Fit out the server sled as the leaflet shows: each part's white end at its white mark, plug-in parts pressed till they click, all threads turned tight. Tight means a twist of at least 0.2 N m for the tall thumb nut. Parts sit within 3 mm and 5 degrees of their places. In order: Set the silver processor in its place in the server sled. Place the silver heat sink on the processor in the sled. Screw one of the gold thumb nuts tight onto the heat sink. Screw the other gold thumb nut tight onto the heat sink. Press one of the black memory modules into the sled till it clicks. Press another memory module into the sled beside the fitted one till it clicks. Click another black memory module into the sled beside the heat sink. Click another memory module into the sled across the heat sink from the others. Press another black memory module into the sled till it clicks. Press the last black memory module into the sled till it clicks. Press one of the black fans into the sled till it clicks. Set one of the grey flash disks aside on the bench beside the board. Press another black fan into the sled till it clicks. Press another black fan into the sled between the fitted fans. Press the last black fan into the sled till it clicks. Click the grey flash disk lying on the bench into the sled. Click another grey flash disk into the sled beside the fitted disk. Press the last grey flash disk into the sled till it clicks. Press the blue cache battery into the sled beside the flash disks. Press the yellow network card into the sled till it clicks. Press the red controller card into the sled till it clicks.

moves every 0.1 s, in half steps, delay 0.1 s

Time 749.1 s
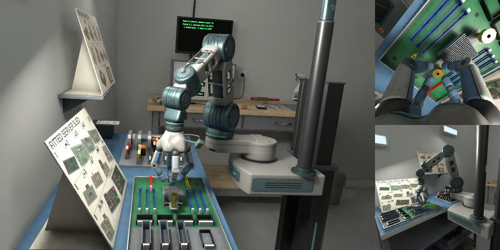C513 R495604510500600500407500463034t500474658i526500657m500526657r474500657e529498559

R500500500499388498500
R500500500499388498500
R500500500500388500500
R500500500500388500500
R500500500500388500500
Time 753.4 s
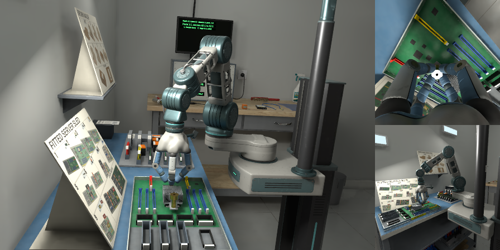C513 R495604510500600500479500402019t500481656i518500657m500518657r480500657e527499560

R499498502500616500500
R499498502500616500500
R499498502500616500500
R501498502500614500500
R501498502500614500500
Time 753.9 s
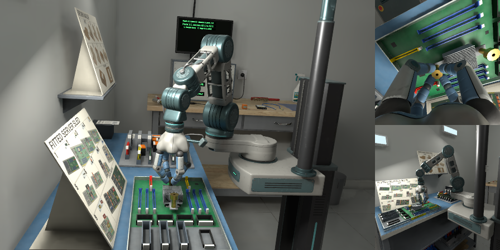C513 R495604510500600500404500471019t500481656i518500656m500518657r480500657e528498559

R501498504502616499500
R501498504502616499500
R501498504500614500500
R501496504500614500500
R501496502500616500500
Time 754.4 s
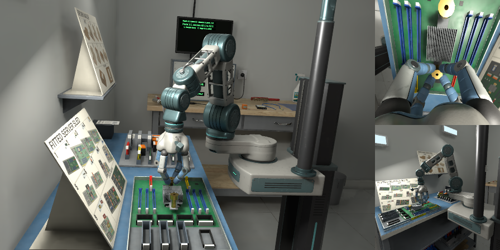C513 R495604510500600500421500562019t500481656i518500657m500518657r480500657e530498557

R502498501501616502500t500512494i482501490r520501489
R502496501501614502500e507498496
R502496501500614500500i482501490r520501489
R502496501500616500500i482501490r520501489
R502496499500608500500i482501490r520501489
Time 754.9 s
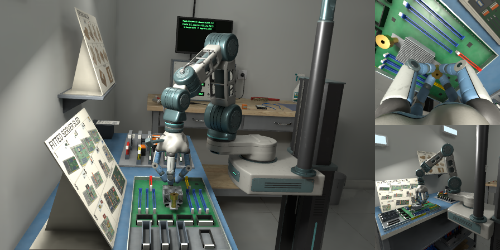C513 R495604510500600500527500596019t500481656i518500657m500518657r480500657e532497555

R502496499500568500500i482502490m501481489r520502489
Ri482502490m501481489r520502489
Ri482502490m501481489r520502489
Ri482502490m501481489r520502489
Rt500509495i486501493m501486492r515501492
R500496500500498500500t500503499i495500498m500495498r505500498
R500496500500492500500t500499500i501500500m500501500r499500500
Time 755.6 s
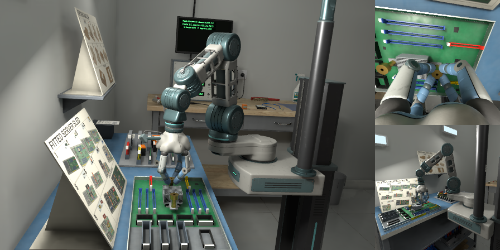C513 R495605510500600500555500584019t500480656i518500657m500518657r480500657e533497554

R500496500500474500500t500497500i503500500m500503500r497500500
R500498500500452500500t500495500i505500500m500505500r495500500
R500500500500424500500
R500500500500400500500t500498500i504500500m500504500
R501500502500390500500t500499500i503500500m500503500r498500500
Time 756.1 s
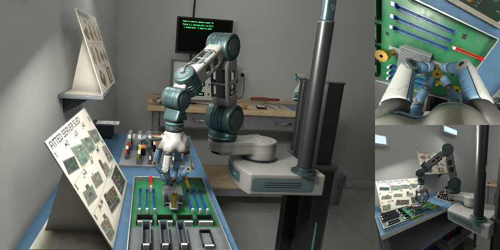C513 R495604510500600500513500599030t500475657i523500657m500524657r475500657e532497555

R500500500500388500500
R500500500500388500500t500499501i502500500
R500500500499388498500t500499501m500501500
R500500500499388498500
R500500500500388500500
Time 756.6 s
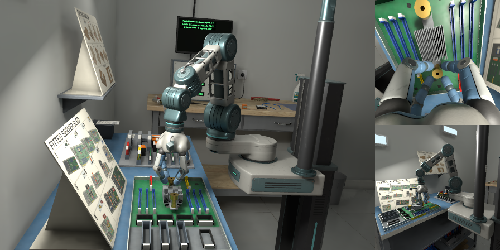C513 R495604510500600500421500561034t500474658i527500657m500526657r474500657e530498557

R501500502500388500500
R500500500500388500500i501500501
R500500500500388500500
R500500500500388500500
R500500500499388498500i502500501
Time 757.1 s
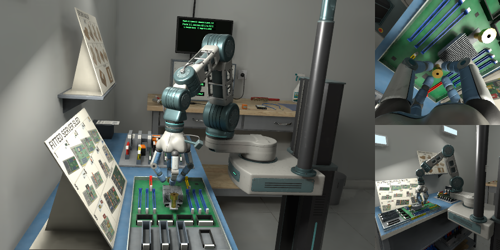C513 R495604510500600500407500463034t500474658i525500657m500527657r474500657e529498559

R500500500501388498500
R500500500500388500500i501500500
R502500499500388500500
R500500500500388500500
R500500500500388500500
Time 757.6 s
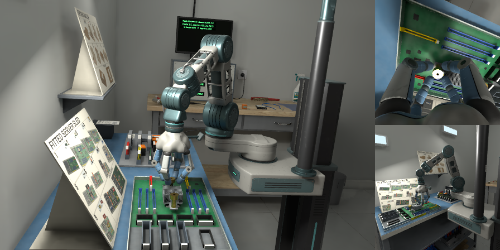C513 R495604510500600500485500401033t500474658i527500658m500526657r474500657e528499560

R500500500500388500500m500501501
R500500500500388500500
R500500500500388500500
R501502502500388500500
R500500500500388500500
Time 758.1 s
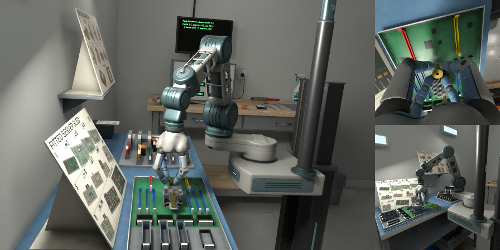C513 R495604510500600500578500438034t500474658i527500658m500527658r474500657e527500561

R500498500500388500500
R500500500500388500500
R500500500500388500500
R500500500500388500500
R500500500500396500500r498500501
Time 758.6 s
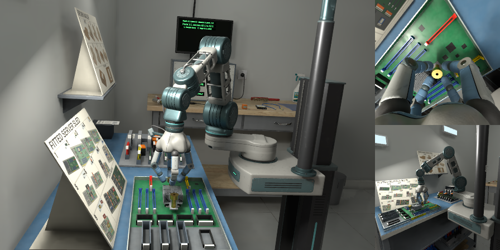C513 R495604510500600500593500536034t500474658i527500658m500527658r474500657e527500562

R500500500500434500500
R500500500r499500500
hold
hold
R500500500500504500500t500506500i495500500m500494500r505500500
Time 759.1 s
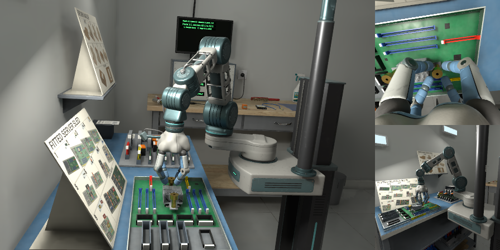C513 R495604510500600500572500569034t500474658i527500658m500527658r473500657e527500562

R500500500500510500500
R500500500500522500500t500506500i495500500m500494500r505500500
R500500500500536500500i495500500m500494500r505500500e499504504
R501500502500558500500t500500499i495500500m500497500r505500500
R501500502500578500500t500500499i499500500m500499499r505500500
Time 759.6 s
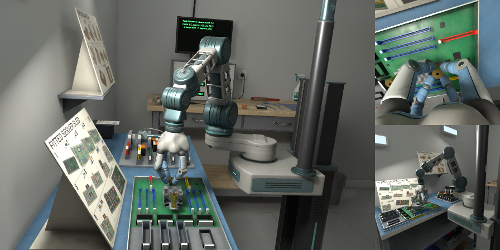C513 R495604510500600500585500552023t500479658i521500658m500521659r479500658e527501562

R500500500500596500500t500506498i495500498m500493497r506500497
R498500501500608500500t500511496i488500494m500486493r513500493
R498500501500614500500t500515493i480500489m500479489r519500489
R500500500500616500500t500515493i480500489m500478488r520500489
R500498500500616500500t500514493r520500489
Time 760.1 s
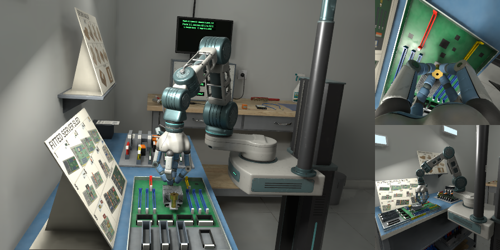C513 R495604510500600500592500461018t500481657i519500657m500518657r481500657e527500561

R501498502500614500500
R501498502500614500500
R501498502502616499500
R501498502502616499500
R501498502500614500500
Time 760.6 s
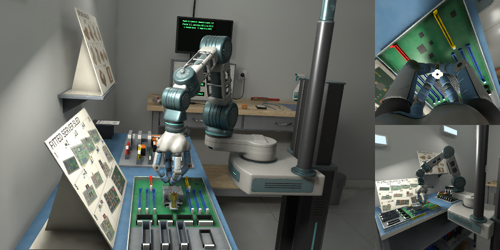C513 R495604510500600500511500401018t500481657i519500657m500518657r481500657e527499560

R501498502500614500500
R501498502500616500500
R501498502500616500500e500500500
R501498502500616500500
R501498502500616500500
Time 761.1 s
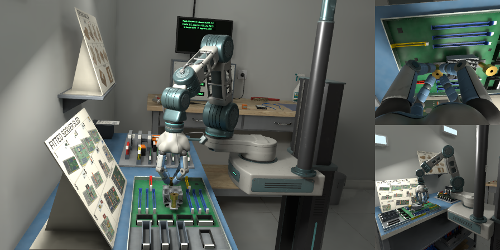C513 R495604510500600500425500434018t500481657i519500657m500518657r481500657e528499560

R501498502502616499500
R501498502500616500500
R501498502500612500500
R500500500500456500500
hold
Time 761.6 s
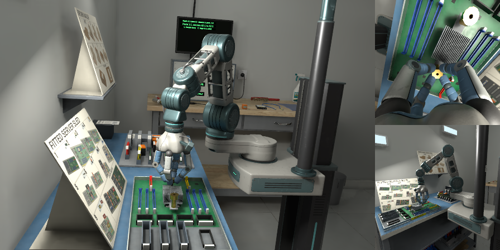C513 R495604510500600500405500530018t500481657i519500657m500519657r481500657e529498558

hold
hold
hold
Rt500507497i490500495m500489495r510500495
Rt500501500i499500500m500501500r499500500
Rt500498500i502500500m500502500r498500500
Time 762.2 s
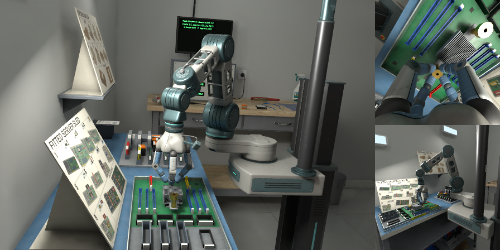C513 R495604510500600500400500494020t500481657i519500657m500519658r480500657e529498558

Rt500496500i504500500m500504500r496500500
Rt500493500i507500500m500507500r493500500
Rt500493500i507500500m500507500
Rt500496500i504500500m500505500r496500500
Ri504500501m500502500
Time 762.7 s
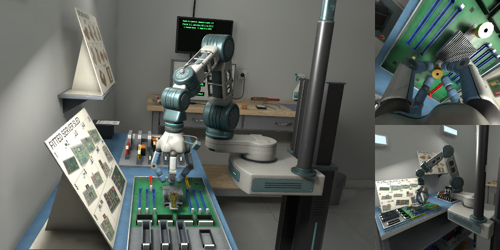C513 R495604510500600500400500493036t500472657i525500657m500527658r473500657e529498558

R500494500i504500501
R500486500
R500480500
R500480500i501500500
R500486500i499500500
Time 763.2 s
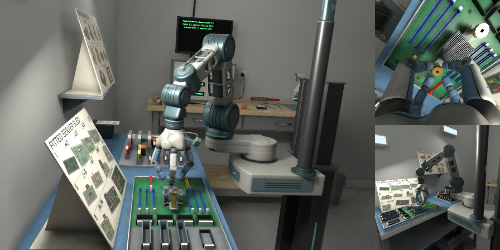C513 R495601510500600500400500493036t500472657i528500657m500528658r473500657e530498560

R500494500i499500500
hold
hold
R503490512500504500500t500505500i495500500m500494500r505500500
R505482524500506500500
R507484546500512500500t500505500i495500500m500494500r505500500
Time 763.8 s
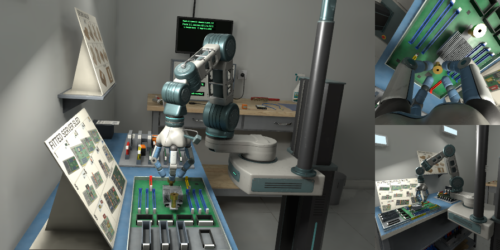C513 R495599511500600500400500495031t500475658i525500657m500525658r475500657e532497563

R510492568500516500500t500502499i496500499m500496498r503500499
R515498594500522500500t500507497i490500496m500490495r510500496
R519498613500528500500t500503499i496500498m500495498r504500498
R522500623500530500500t500506498i492500496m500491496r509500496e547500595
R522500625502532499500t500508496i488500494m500487494r513500494e545502601
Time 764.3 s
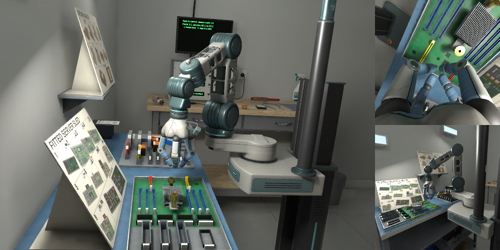C513 R499597534500600500401500514015t500482656i517500655m500516655r483500655e542496584

R521500627501532498500t500497502i505500503m500506503r495500503e545504601
R522498629501532498500e551502595
R524500629502532499500e557500585
R523500627500532500500e561498572
R522502623500530500500t500499500e563498557
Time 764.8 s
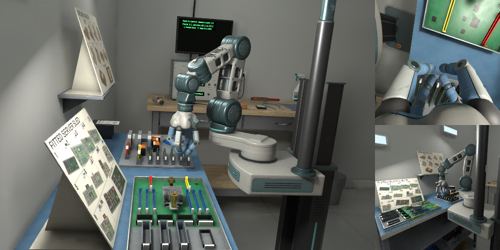C513 R505597569500600500410500543021t500480657i520500657m500520657r480500657e556496609

R518506618502530499500e556498540
R516520602502526499500e538498522
R514534583500520500500e517498509
R510536555500514500500e503500503
R506528534502508499500
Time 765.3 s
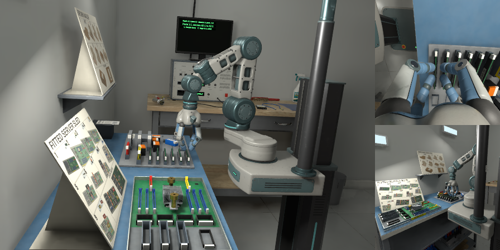C513 R509601594500600500421500561022t500479657i521500657m500520657r479500657e565496615

R502514514502504499500
hold
hold
R500504500
R498510501
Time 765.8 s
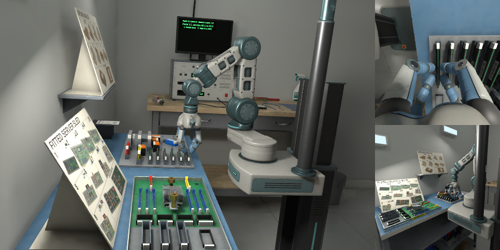C513 R509605598500600500423500564022t500479657i521500657m500520657r479500657e564496614

R498516501
R500518500
R499514498
R499508498
R500504500499500502500
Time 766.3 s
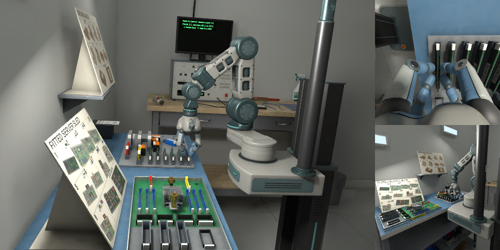C513 R509609598500600500423500564022t500479657i521500657m500520657r479500657e561496614

hold
R500498500500500500500
hold
R500500500
hold
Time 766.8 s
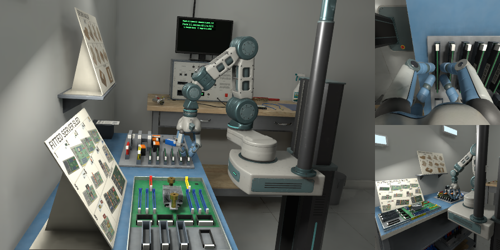C513 R509609598500600500423500564022t500479657i521500657m500520657r479500657e561496614

hold
Rt500505500i495500500m500495500r505500500
hold
Rt500505500i495500500m500495500r505500500
Rt500505500i495500500m500495500r505500500
Rt500501500i499500500m500500499r503500500
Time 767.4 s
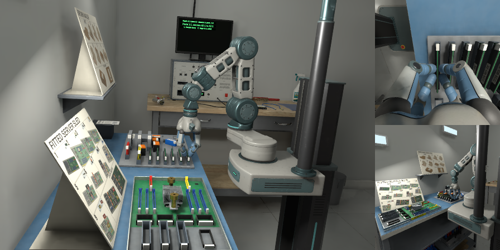C513 R509609598500600500423500564013t500484658i516500658m500516658r484500658e561496614

Rt500504497i492500496m500493496r507500496
Rt500509494i485500491m500485491r514500491
Rt500512493i480500488m500480489r519500488
Rr518500490
Ri482500490
hold
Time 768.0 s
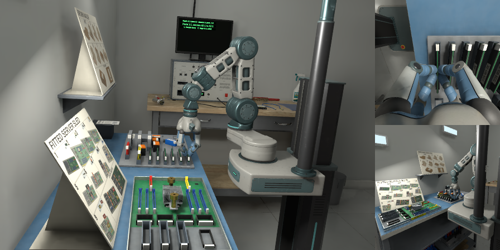C513 R509609598500600500423500564009t500486656i514500657m500514656r486500656e561496614

hold
R500490500
R500476500
R499458498
R498450492
R491458476
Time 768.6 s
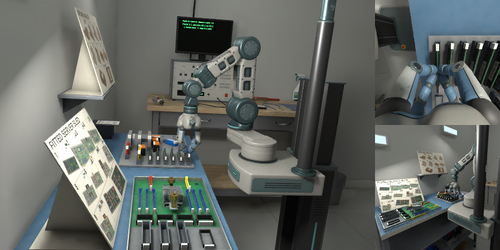C513 R509603598500600500423500564009t500486656i514500657m500514656r486500656e566496615

R483474455
R473488431
R467496410
R461500390
R456500381
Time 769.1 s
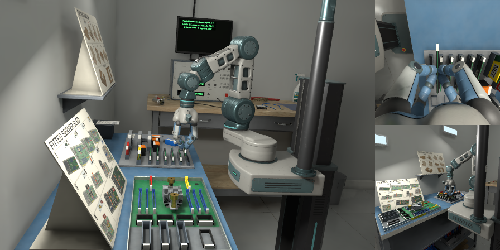C513 R503598581500600500423500564009t500486656i514500657m500514656r486500656e555496609

R455500378498498501500
R455500376
R457500375
R455500378
R455500378e439532422
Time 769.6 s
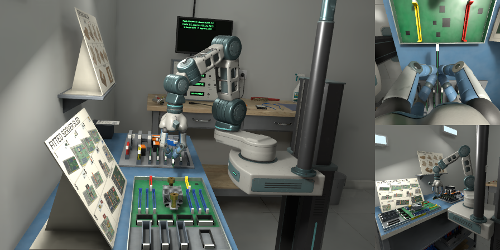C513 R491598547500600500423500564009t500486656i514500657m500514656r486500656e535499589

R455500378e443540419
R458500379
R455500376498498501500
R455502378
R458502387
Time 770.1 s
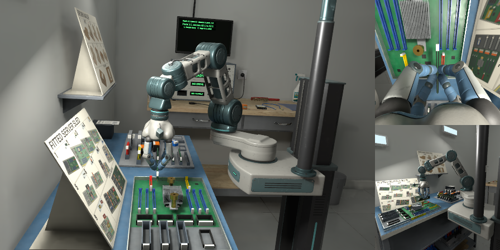C513 R481598517501600500423500563009t500486656i514500657m500514656r486500656e523507570

R465514402
R470526421
R480528447
R489524470
R494514487
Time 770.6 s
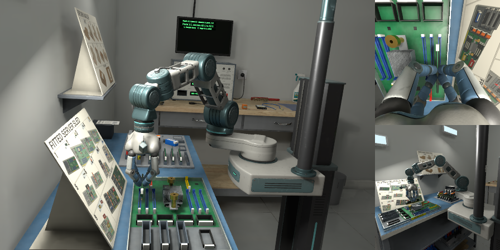C513 R472603493501600500422500563009t500486656i514500657m500514656r486500656e512517548

hold
hold
hold
R501502502501498502500
R499506504
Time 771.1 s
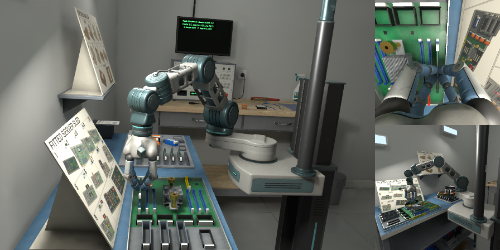C513 R472604492500600500422500563009t500486656i514500657m500514656r486500656e512517548

R501510504
R501512502
R501508502
hold
R500500500
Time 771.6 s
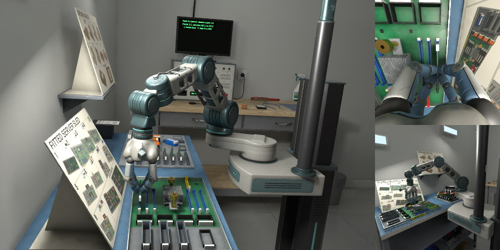C513 R472606492499600500422500562009t500486656i514500657m500514656r487500656e512517548

R501502496
R499506498
R501510502
R501514502
R501518502
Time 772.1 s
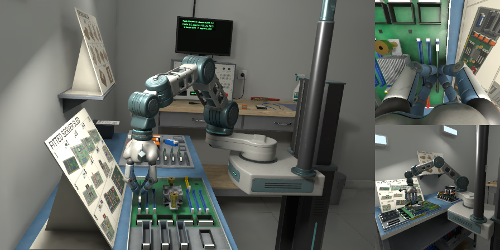C513 R472607492499600500422500562009t500486656i514500657m500514656r487500656e512518547

R499524502
R499526502
R501528502e494516495
R501534502e494518495
Re497514497
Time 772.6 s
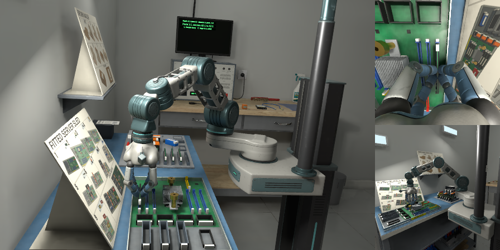C513 R472609492499600499422500562008t500487656i514500656m500514656r487500656e511519547

hold
R501518502
R501508502
R501502502
R501498502
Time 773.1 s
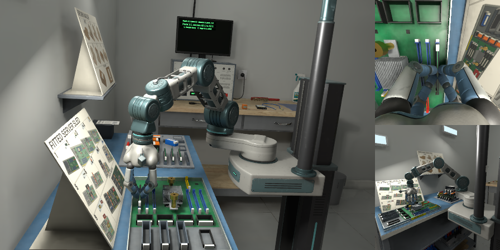C513 R472610492499600499422500562008t500487656i514500656m500514656r487500656e511520547

hold
R501498502
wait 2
Rt500505497i491500495m500491495r509500495
Rt500501500i500500499m500500499r500500499
Rt500498500i502500500m500502500r498500500
Rt500496500i504500500m500504500r496500500
Rt500494500i506500500m500506500r493500500
Rt500493501i507500501m500506501r492500501
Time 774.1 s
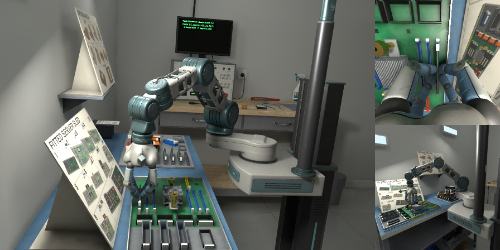C513 R472610492500600500422500562015t500483656i518500657m500517657r483500657e511519547

Ri504500501r495500501
Rt500498501
R500494500
R500484500
R501470504
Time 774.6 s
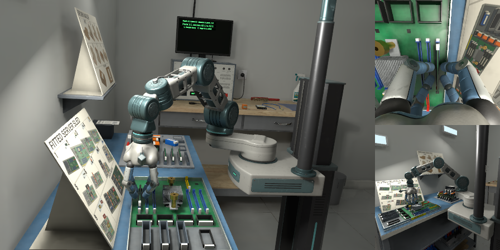C513 R472608492499600500422500562026t500477657i523500658m500522657r477500657e512519547

R503456510
R507458523
R512472540
R517486564
R523494585
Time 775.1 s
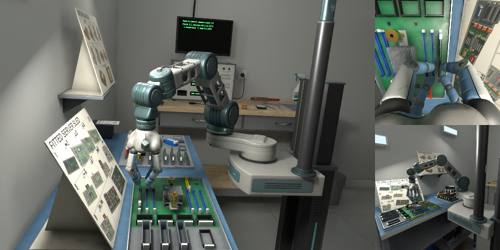C513 R474600501499600500422499562026t500478657i523500658m500522657r477500657e516513556

R531498604
R534500615
R533500619502502499500
R533500619
R533500619
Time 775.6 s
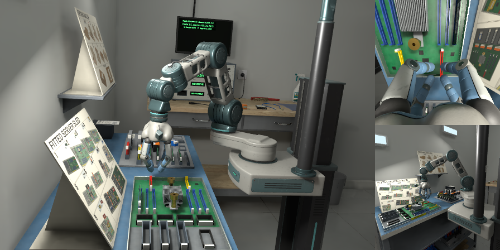C513 R481600528499600500422499563026t500478657i523500658m500522657r477500657e524505574

R536500621
R536498621
R533498619
R533500619
R534500621501502498500
